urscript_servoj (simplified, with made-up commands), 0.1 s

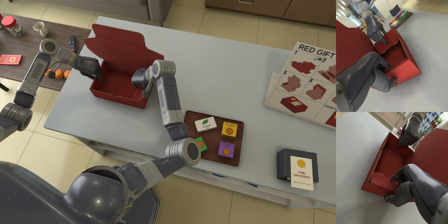R joints 33 54 -61 71 75 -79 -55, 536 -106 63, 1 -1 -100, 19 98 -1, 23, tips 16 21 124, 15 73 125, 6 44 72, -10 40 64, -21 39 58. L joints 26 45 -36 62 73 -89 -78, 541 117 53, 4 -21 -98, -5 98 -21, 0, tips 15 -35 122, 17 -54 123, 7 -46 61, -10 -43 56, -22 -42 51. Torso joints 588. Base. Camera 99 -379 952, 37 14 -92, 26 -96 -4
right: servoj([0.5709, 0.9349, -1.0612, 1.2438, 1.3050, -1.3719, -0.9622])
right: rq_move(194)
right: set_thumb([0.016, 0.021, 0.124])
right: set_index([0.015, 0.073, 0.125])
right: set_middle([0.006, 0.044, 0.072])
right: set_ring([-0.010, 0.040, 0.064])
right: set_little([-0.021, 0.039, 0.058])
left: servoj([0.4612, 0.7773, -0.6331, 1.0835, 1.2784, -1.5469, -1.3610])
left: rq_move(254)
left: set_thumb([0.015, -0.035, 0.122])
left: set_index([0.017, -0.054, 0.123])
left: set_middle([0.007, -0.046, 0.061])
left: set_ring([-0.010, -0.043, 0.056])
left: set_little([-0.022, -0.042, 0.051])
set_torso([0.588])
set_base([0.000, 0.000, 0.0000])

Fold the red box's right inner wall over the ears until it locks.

right: servoj([0.5402, 0.9669, -1.0731, 1.2061, 1.2938, -1.3962, -0.9646])
right: rq_move(241)
right: set_thumb([0.015, 0.027, 0.123])
right: set_index([0.016, 0.067, 0.124])
right: set_ring([-0.010, 0.041, 0.063])
right: set_little([-0.021, 0.039, 0.057])
left: servoj([0.4464, 0.7721, -0.6362, 1.0351, 1.2776, -1.5309, -1.3822])
left: rq_move(255)
left: set_thumb([0.018, -0.052, 0.117])
left: set_index([0.019, -0.042, 0.117])
left: set_middle([0.007, -0.045, 0.063])
left: set_ring([-0.010, -0.042, 0.056])
set_torso([0.587])
set_base([0.000, 0.000, -0.0001])
